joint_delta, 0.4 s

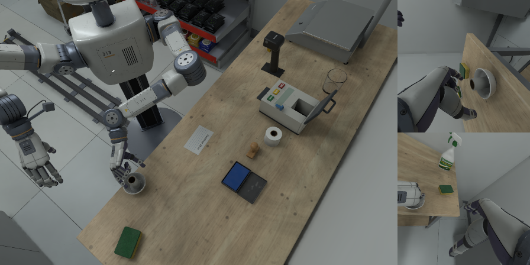R joints -15 129 24 108 106 -52 38, 534 -325 244, 0 0 -100, 100 0 0, 96, tips 15 -12 123, 21 106 124, 4 106 125, -13 107 122, -28 104 102. L joints 100 1 -103 91 41 -68 33, 602 -123 91, 61 36 -71, -52 85 -2, 57, tips 15 2 124, 15 -96 125, 6 -43 74, -10 -41 64, -21 -39 59. Torso joints 654. Base. Camera 1048 24 1008, -48 14 -87, 40 91 -8

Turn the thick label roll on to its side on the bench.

R500501501500500500500500 L549604503580539437523499t500500500i500500500m500500500r500501501l500500501 B500500500
